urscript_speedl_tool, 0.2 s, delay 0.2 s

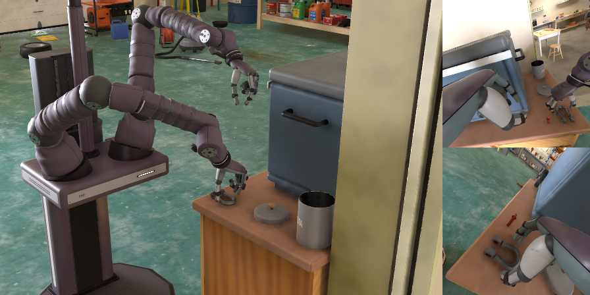R 23 881 1745, -5 100 5, 73 0 69, 71, tips 15 -1 140, 24 85 141, 6 85 141, -9 32 70, -22 32 63. L 73 623 1942, -7 92 -39, -82 17 55, 9, tips 16 -24 140, 15 -60 141, 7 -35 80, -9 -33 70, -22 -32 63. Camera 912, 0 38 93, 100 0 0

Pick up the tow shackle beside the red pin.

speedl(in_tool([0.000, 0.000, 0.017, 0.00, 0.00, 0.00]), a=5) # right
rq_move(96) # right
set_thumb([0.000, 0.000, 0.000]) # right
set_index([0.000, 0.000, 0.000]) # right
set_middle([0.000, 0.000, 0.000]) # right
set_ring([0.000, 0.000, 0.000]) # right
set_little([0.000, 0.000, 0.000]) # right
speedl(in_tool([0.000, 0.000, 0.000, 0.00, 0.00, 0.00]), a=5) # left
rq_move(236) # left
set_thumb([0.000, 0.000, 0.000]) # left
set_index([0.000, 0.000, 0.000]) # left
set_middle([0.000, 0.000, 0.000]) # left
set_ring([0.000, 0.000, 0.000]) # left
set_little([0.000, 0.000, 0.000]) # left
